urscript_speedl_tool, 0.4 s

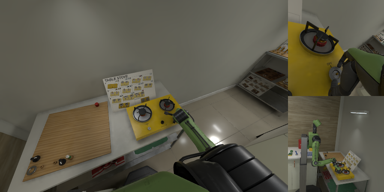R 246 670 372, 0 100 0, 51 0 86, 25, tips 16 19 107, 17 74 108, 7 45 65, -10 42 58. Base. Head -18 48. Camera 1585, 0 74 67, 100 0 0

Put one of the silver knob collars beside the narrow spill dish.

speedl(in_tool([-0.001, 0.000, 0.009, 0.00, 0.00, -0.03]), a=5)
rq_move(229)
set_thumb([0.002, -0.003, 0.002])
set_index([-0.002, 0.003, 0.001])
set_middle([0.000, 0.000, 0.000])
set_ring([0.000, 0.000, 0.000])
set_base([0.000, 0.000, 0.000])
set_head([0.00, 0.00])
